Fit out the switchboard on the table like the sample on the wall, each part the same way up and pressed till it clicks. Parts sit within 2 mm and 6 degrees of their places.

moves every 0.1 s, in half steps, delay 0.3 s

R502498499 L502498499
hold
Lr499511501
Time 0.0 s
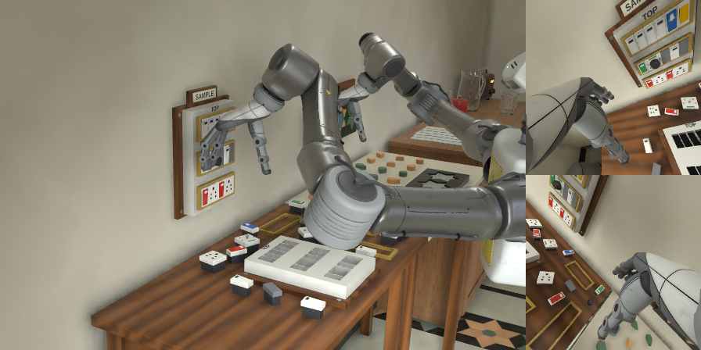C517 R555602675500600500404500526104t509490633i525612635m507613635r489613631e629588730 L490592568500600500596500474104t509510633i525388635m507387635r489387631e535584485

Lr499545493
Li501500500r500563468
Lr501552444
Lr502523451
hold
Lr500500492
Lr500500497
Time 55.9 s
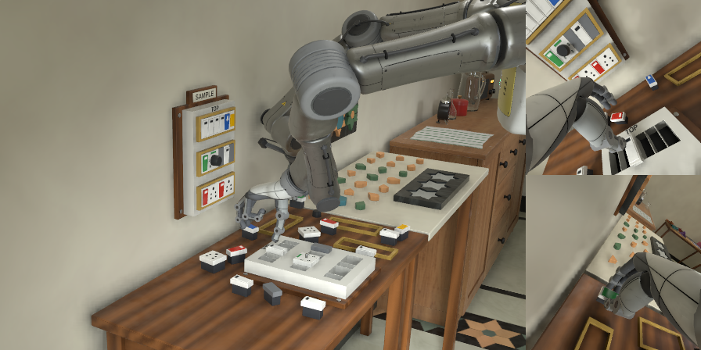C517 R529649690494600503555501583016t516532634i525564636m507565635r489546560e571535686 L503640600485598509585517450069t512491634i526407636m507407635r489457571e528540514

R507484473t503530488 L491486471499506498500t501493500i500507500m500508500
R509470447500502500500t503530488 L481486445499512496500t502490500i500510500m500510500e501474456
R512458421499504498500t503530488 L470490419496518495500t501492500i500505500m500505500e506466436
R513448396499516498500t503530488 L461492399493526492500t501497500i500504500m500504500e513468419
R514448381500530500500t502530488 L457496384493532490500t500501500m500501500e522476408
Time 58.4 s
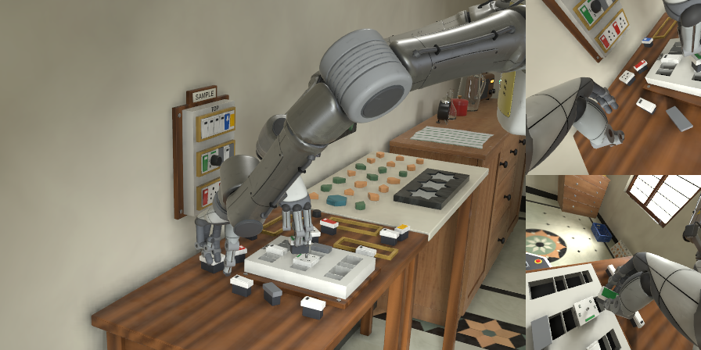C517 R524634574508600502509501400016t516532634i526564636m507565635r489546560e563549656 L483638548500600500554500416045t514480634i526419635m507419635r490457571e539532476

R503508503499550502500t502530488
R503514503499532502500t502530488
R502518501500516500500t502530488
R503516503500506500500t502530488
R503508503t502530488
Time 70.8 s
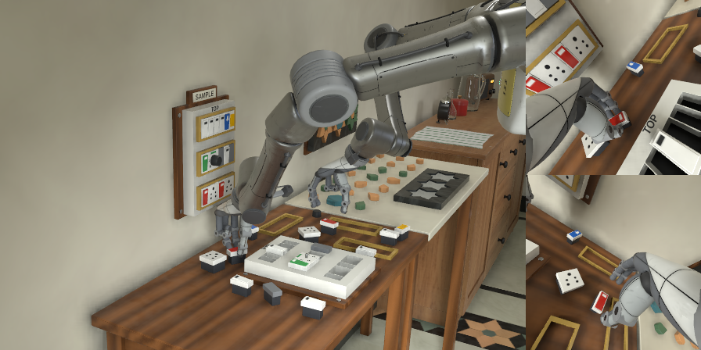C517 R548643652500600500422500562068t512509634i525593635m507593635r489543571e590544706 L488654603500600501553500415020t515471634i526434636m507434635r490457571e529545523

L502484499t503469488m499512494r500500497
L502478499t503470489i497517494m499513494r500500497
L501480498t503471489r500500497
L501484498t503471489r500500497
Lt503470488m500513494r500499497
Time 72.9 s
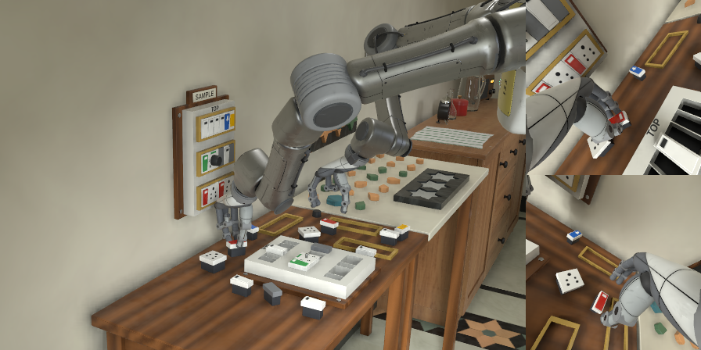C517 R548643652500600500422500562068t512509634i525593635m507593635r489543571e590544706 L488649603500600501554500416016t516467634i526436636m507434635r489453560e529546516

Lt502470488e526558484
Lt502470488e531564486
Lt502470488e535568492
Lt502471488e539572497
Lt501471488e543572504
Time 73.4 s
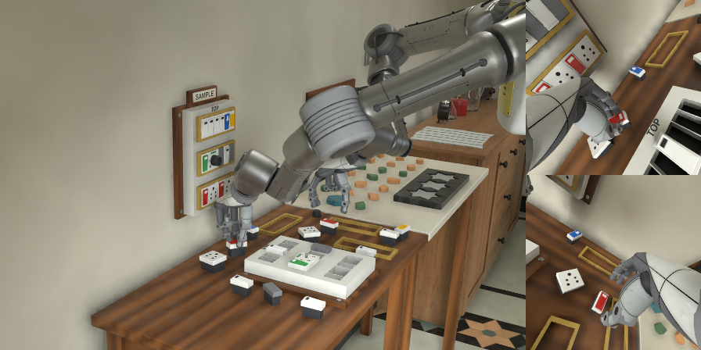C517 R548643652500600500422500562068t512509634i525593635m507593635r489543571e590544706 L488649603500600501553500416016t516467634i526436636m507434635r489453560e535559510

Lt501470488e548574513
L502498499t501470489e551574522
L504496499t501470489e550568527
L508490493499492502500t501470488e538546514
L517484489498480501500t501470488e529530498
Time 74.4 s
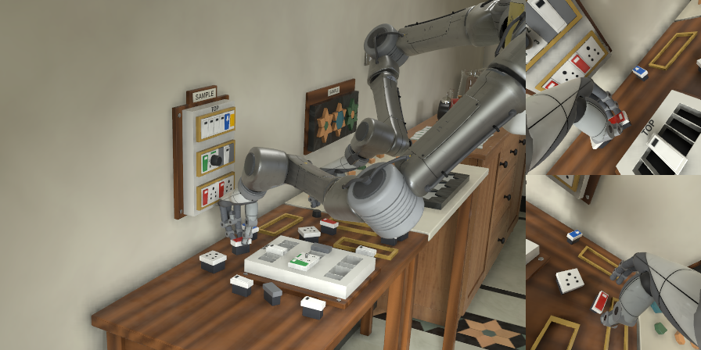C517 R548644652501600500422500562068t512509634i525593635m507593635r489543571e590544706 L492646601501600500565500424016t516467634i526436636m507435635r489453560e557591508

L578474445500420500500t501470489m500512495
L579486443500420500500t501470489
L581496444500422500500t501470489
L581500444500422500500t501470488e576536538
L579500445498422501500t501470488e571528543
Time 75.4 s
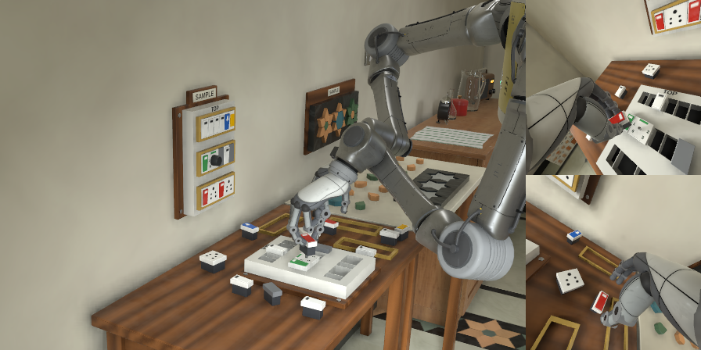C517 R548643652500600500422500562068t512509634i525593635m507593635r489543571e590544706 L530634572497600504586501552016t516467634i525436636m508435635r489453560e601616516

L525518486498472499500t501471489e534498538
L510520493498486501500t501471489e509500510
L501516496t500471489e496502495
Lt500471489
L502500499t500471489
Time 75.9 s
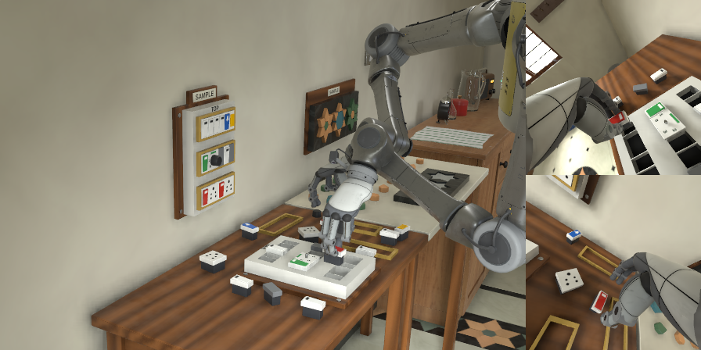C517 R548643653500600500422500562068t512509634i525593635m507593635r489543571e590544706 L542636564496600502551501586016t516467634i525436636m508435635r489453560e621618535

Lt500471489
Lt500471489
Lt500471489
Lt500471489
Lt500471489
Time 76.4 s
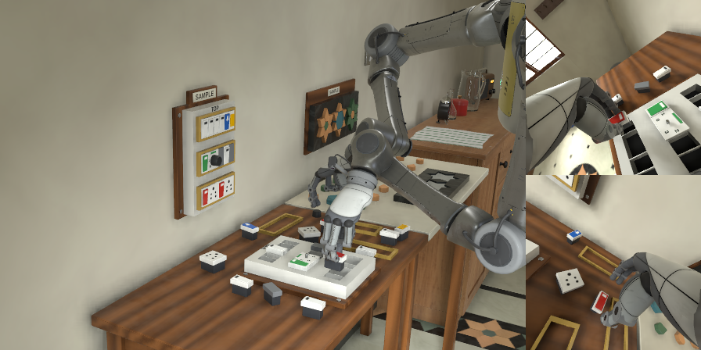C517 R548643652500600500422500562068t512509634i525593635m507593635r489543571e590544706 L542638563495600501549501587016t516467634i525436636m508435635r489453560e621618534

Lt500471489
Lt500471489
Lt500471489
L499502498t500471489
L499506498498498499500t500471489
L500510500t500471489
L502512499t500471489e493500492
L501514498t500471489e490502482
L501514498t500471489e491502484
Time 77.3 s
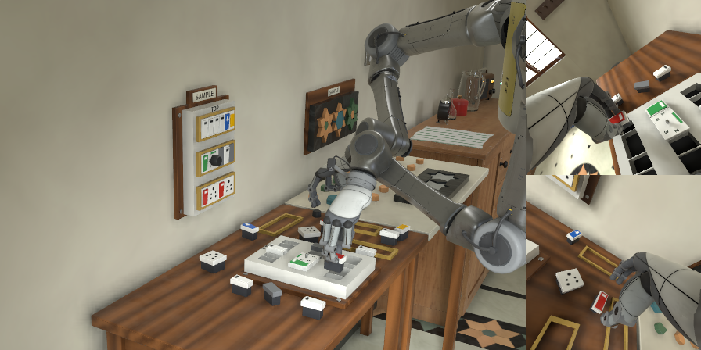C517 R548643652500600500422500562068t512509634i525593635m507593635r489543571e590544706 L542639563496600500548502588016t516467634i525436636m508435635r489453560e621618534

L501516498t500471489e495500491
L501520498t500471489
L501522498t500471489
L501518498t500471489
L501512498t500471489
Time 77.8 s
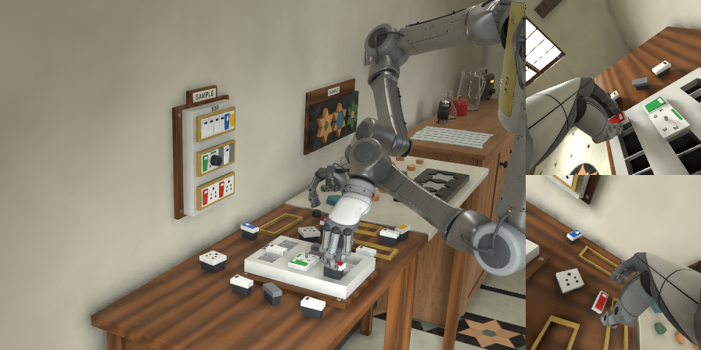C517 R548643652500600500422500562068t512509634i525593635m507593635r489543571e590544706 L542644564496600500548502588016t516467634i525436636m508435635r489453560e620618531

Lt500471489
Lt500471489
Lt499471489
R501500498t500503500i500498500m500498500 Lt499478492i498513495m499509496
R501508498500502500500t501506500i500494500m500495500 L501500498t500492498i500505499m500503499
R502516499501504502500 Lt500501500i500499500m500499500
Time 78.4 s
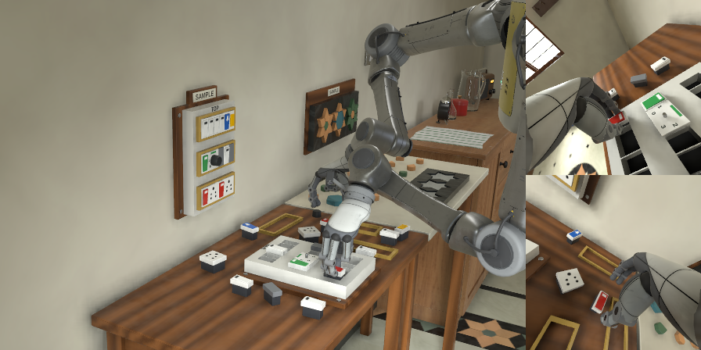C517 R548643652500600500422500562068t512509634i525593635m507593635r489543571e590544706 L542647564496600500548502588016t516467634i525436636m508435635r489453560e621619531

R502528499t501505500i500495500m500495500 L501498498
R501536498t501504500i500495500m500495500e499524490 Li499499500m500499500
R501534498t501504500i500495500m500495500e497520489 L501496498t500500499i500499500m500499500
R501524498t501504500i500495500m500495500 Lt500502500i500497500m500497500
R502516499t501504500i500495500m500495500 L501490498t499505500i500492500m500493500r500501503e488500495
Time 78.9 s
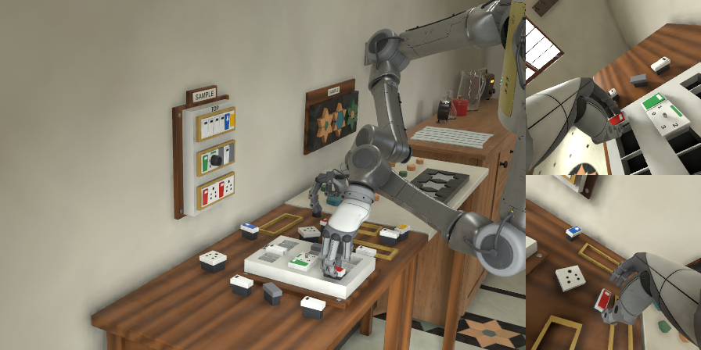C517 R548649653500600500423500564056t513515634i525587635m507587635r489543571e590547705 L542647564496600500548502588020t515470634i525434636m508433635r489453560e621619531

R503508497t501504500i500495500m500495500 L501482498t499509500i500489500m500491500r501503506e483500493
R501502498t501504500i500495500m500495500 L501476496498500501500t498510500i500489500m499489500r501503507e491500505
Rt500499500i500501500m501500500 L497472490494500502500t499506500i500492499r500502507e499498517
Rt501511498i500496499m500495498r500500499 L490480480487502504500t500501500e495498510
Rt502523495i499490498m500490497r500500497 L484490474479504506500r500500503e486500494
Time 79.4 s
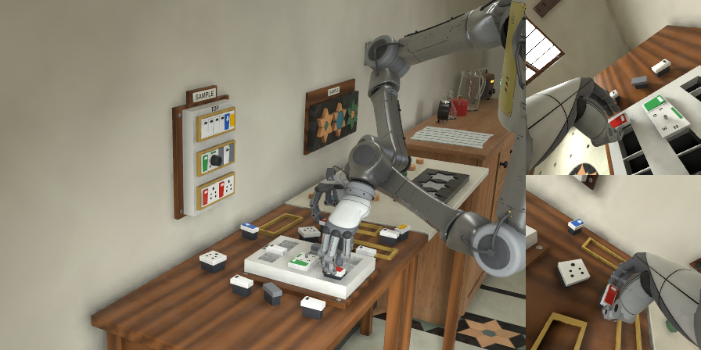C517 R548654652500600500423500563043t514520634i526579635m507580635r489543571e590551703 L542644563495600500548502588036t514477634i525424636m508425635r489456565e619619530

Rt503531491i498485496m499486495 L486502475481502506500
Rt502530492r500500497 L492510481489500503500
R501496498t503530491i498484496m499484495r500500497 L497522490494500502500
R502492499t502530492i499484497r500500497 L501530496
R502486499t502530492r500500497 L503532497
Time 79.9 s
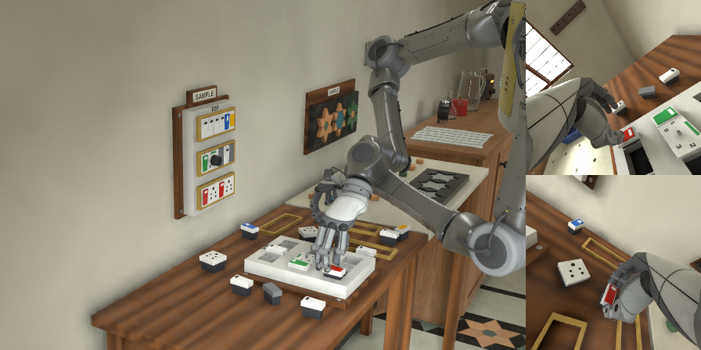C517 R548654652500600500423500564039t514523633i525578635m507578635r489543568e590552703 L538641558492599487549516586045t514480634i525418635m507419635r489457571e618619530

R499482498t502531491m500485495r500501497 L501530496t500502501
R499482496t503531491r500501497 L498526494
R497484497t502531491i498485496r500501497 L498522494t499504502
Rt502531491r500501498 L498508492
R498496499t502531491 L498492492t499505502
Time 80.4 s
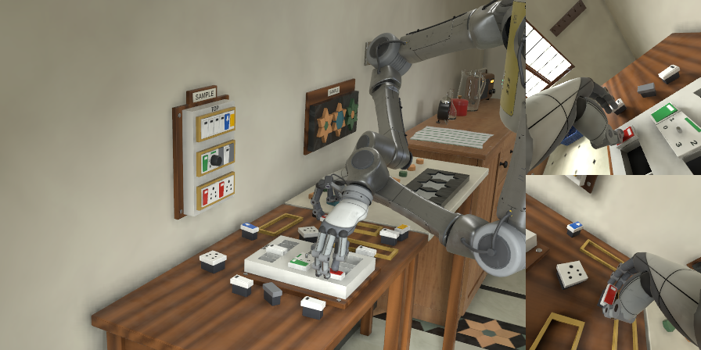C517 R548651653499600500423499564039t514522634i526577635m507578635r489544564e590550704 L539644558491599486550516585042t514477633i525418635m507419635r489457571e618618530

Rt502531491r500502499 L501484496t499505501
Rt502531491 L504478499
Rt502531491 L506482498t500499499
Rt502531491m499486496 L503492497
Rt502531491
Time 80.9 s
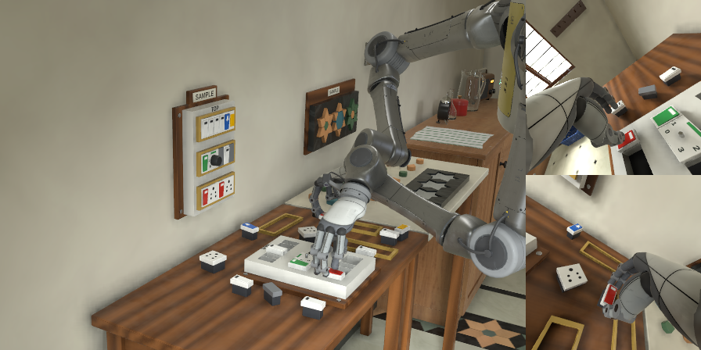C517 R547650653500600500423500564039t514522634i525577635m507578635r489546561e590549705 L538643557492599486549517585047t513482635i525418635m507419635r489457571e618619530

Rt502531491 Lt500499500
Rt502531491
Rt502531491
Rt502531491 L499498498500504500500t499504500i501496500m500496500
Rt502531491 L494498500500512500500t499507500i501493500m500493500
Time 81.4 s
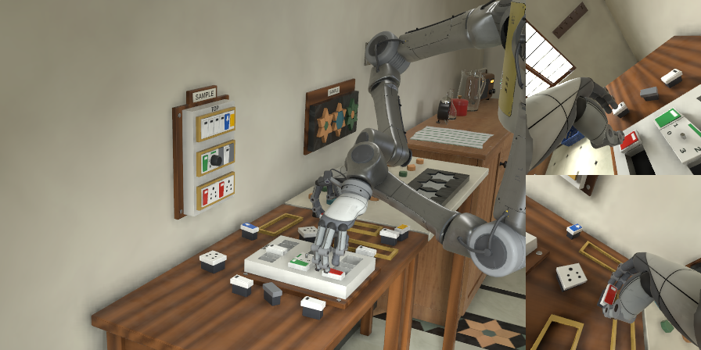C517 R548650653500600500423500564039t514522634i525577635m507578635r489547560e590549705 L538641557491598485549517585046t514480634i525418635m507419635r489457571e618619530

R501494489t502531491 L482498501502524499500e484500469
R501486477t502531491 L467500502505540496500e476500449
R502472449500498500500t502531491e474494476 L452500502505556494500e469498432
R503458420500496500500t502531491e459496460 L436498503507568494500e457492421
R505456392500494500500t502531491e449506442 L424498504507574494500e445484414
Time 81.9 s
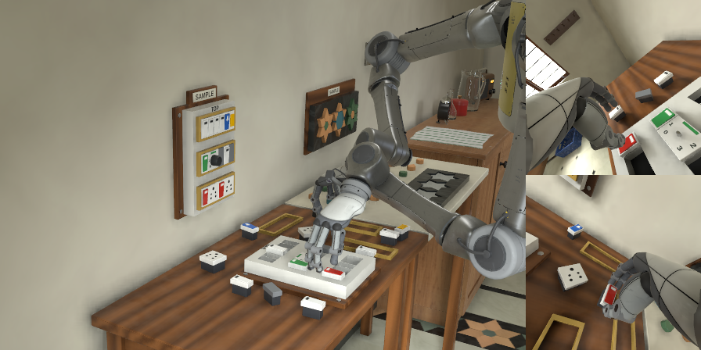C517 R548649651500600500423500563039t514522634i525577635m507578635r489547560e590549704 L535641558490599487560517578058t513486634i526412635m507412635r489457571e616619527

R504462375500494500500t502531491e443518423 L418498506507578494500e434476413
R504476367500492500500t502531491e445526408 L413496509505578494500e424466414
R505488365500490500500t502531491e449532398 L411496510504578493500e413456418
R506494367498490501500t502531491e458534394 L417496508504576493500e408446423
R506498367498492501500t502531491e465534389 L425496508502576493500
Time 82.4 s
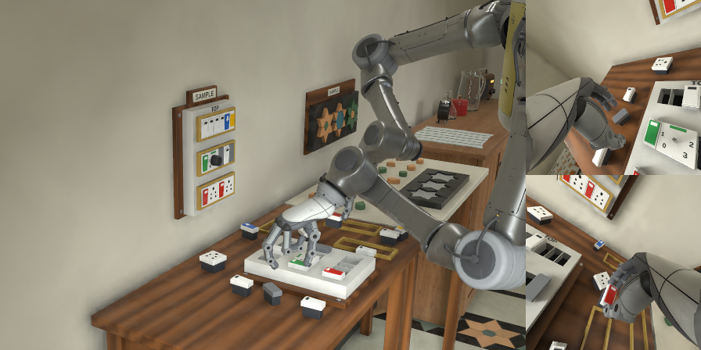C517 R549639626499600500420500560039t514522634i525577635m507578635r489547560e579550692 L516641560492600496596509526059t512487634i526411635m507412635r489457571e604616507

R506498373498492501500t502531491e474530391 L437494506502568493500
R507498385498494501500t502531491e481524401 L452492506503556495500
R507498412498496501500t502531491e489516422 L468494505501540498500
R506498444499496502500t502531491 L484498503500522500500
R504498472t502531491 L495500504500510500500
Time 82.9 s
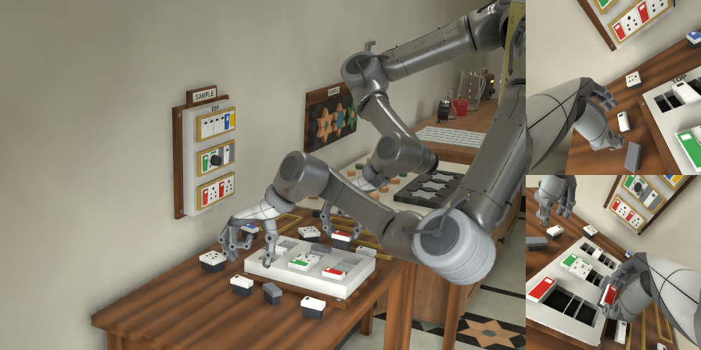C517 R549639590500600499415500553039t514522634i525577635m507578635r489547560e569559663 L496641562499600500592501461059t512487634i526411635m507412635r489457571e580601488

R503498491t501531491 L499504504
R502498499t501531491 L501508502
Rt501531491 L502508501
Rt501531491 L502504501
Rt501531491
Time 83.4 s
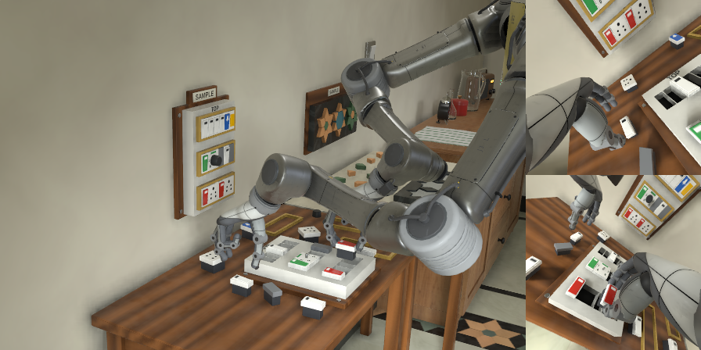C517 R550639579499600499414499552039t514522634i525577635m507578635r489547560e567562650 L492642563500600500585500447059t512487634i526411635m507412635r489457571e573595484

Rt501531491i499486496
Rt501531491
Rt501531491
Rt501531491
Rt501531491
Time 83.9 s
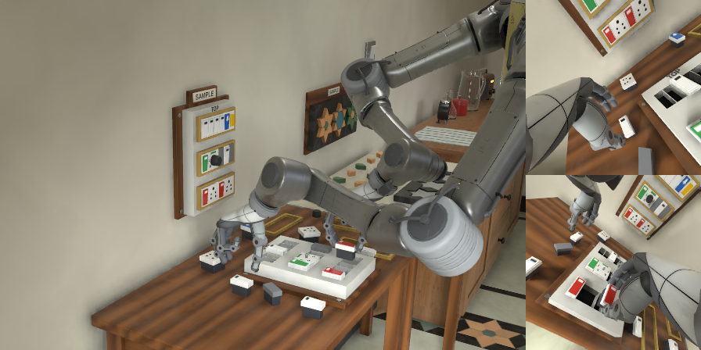C517 R550639579499600499414499552039t514522634i525577635m507578635r489547560e567562650 L492643563500600500585500447059t512487634i526411635m507412635r489457571e574595485

R503498503t501531491 L503498503
Rt501531491
Rt501531491
Rt501531491
Rt501531491
Rt501531491
Rt501531491
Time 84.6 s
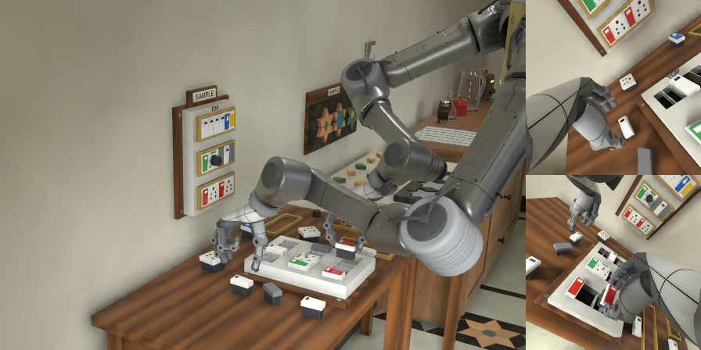C517 R550639579499600499414500552039t514522634i526577635m507578635r489547560e567562650 L492643563500600500585500447059t512487634i526411635m507412635r489457571e574595485

Rt501531491
Rt501531491
Rt501531491
Rt501531491
R502502501502500499500t501531491
R503504503503500497500t501531491
R503508503t501531491
R502512501502502499500t501531491
R502514501t501531491
R502514501t501531491i499486497
R502516501t501531491
R502518501t501531491
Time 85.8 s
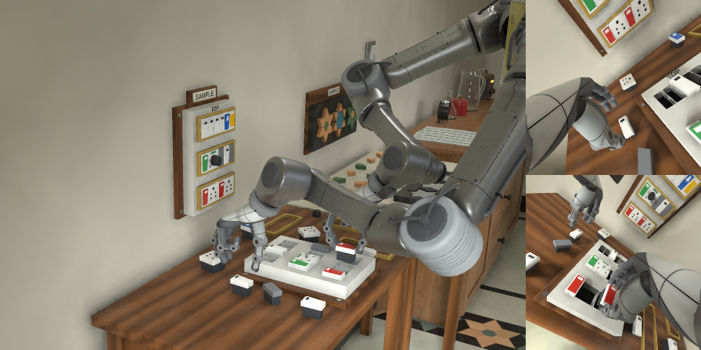C517 R550641579500600500415500552039t514522634i526577635m507578635r489547560e567563649 L492643563500600500585500447059t512487634i526411635m507412635r489457571e574595485

R504520501t501531491e501504496
R502520501t501531491
R502514501t501531491
Rt501531491
Rt501531491
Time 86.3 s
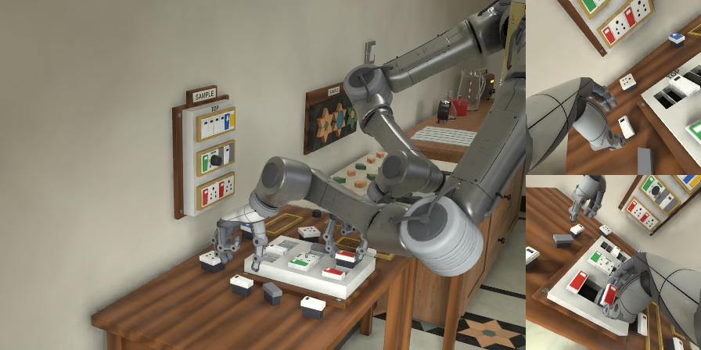C517 R550646579500600501415500552039t514522634i526577635m507578635r489547560e568565648 L492643563500600500585500447059t512487634i526411635m507412635r489457571e574595485

Rt501531491
Rt500525493i498489497m500488496 Lt501497500i500502500m500501500
Rt500510498i499496499m500495499 L502504501t501493500i500505500m500505500
Rt500499500i501500500m499500500 L502514501t501494500
R502500501i500501500m500501500 L502526501500498500500t501495500i500505500m500505500
R502498501i500501500m500501500 L502536499t501496500i500505500m500505500
Rt500500499i500501500m500501500 L502534501m500505500
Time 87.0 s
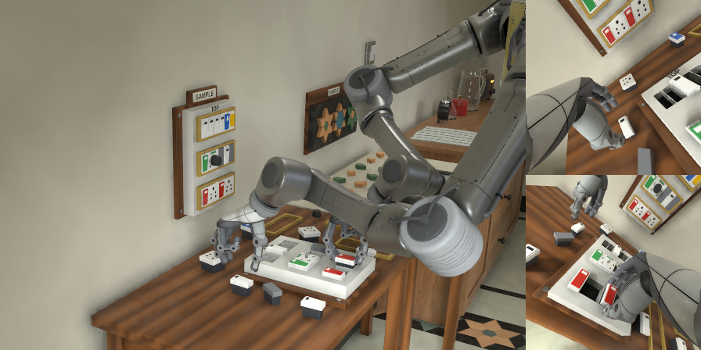C517 R550647579500600501415500552040t514522634i526578635m507578635r489547560e569566648 L492644563500600500585500447054t513484634i526413635m507413635r489457571e574596485

R502496501t500498500i500502500m500502500 L502526501t501497500i500504500m500505500
R502490501t499495500i500506500m500506500r500499503 L502516501t501497500i500504500m500505500
R501482502t499492500i500509500m500509500r500498506 L504510501t500501500i500504500m500505500
R497474505501498502500t499491500i500511500m500510500r500497507 Li500504500m500501500
R490470507502498506500t499493500i499508500m500508500r500498507 L502510499t499500500i499499500
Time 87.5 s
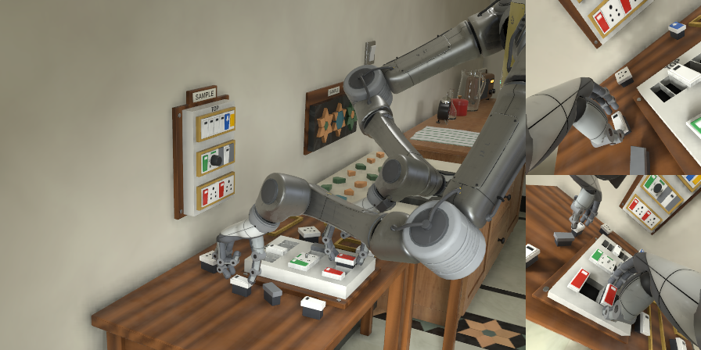C517 R550647579500600501415500552045t514519633i526580635m507580635r489547560e569566648 L492652563500600500585500448040t514478634i526421635m507422635r489457571e576598487

R473476514508498512500 Lt500495500i499500500m500503499r500500499
R459488523512498519500r500500503e489480493 Lt501493500i499501500m500504499r500500497
R463498522510498518500
R475506514506498513500 Li500502500r500500497
R490518507504498507500 L504506501t500494499r500500497
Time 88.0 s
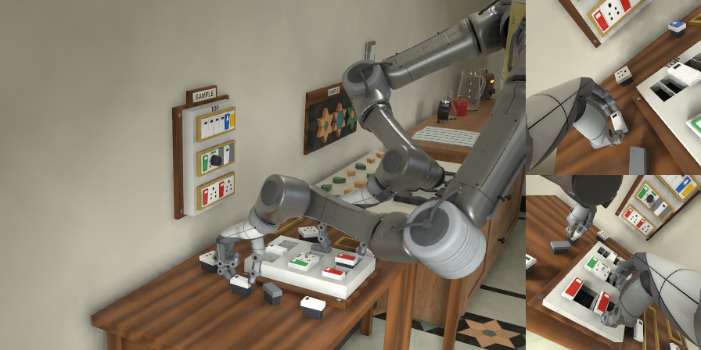C517 R547641581495600503414494551068t512509634i526592635m507593636r489543570e567563649 L492652563500600500585500448039t514478634i525423635m507424635r489457571e576598488

R499530502 L504502499t500494499
R501532504 L502496499t500494499r500499498
R502536506t500500501 L502488501
R501528504 L501484502t500494499i500503499m500504499r500499499
Re502510487 L500484500t500494499i500503499m500504499r500499499
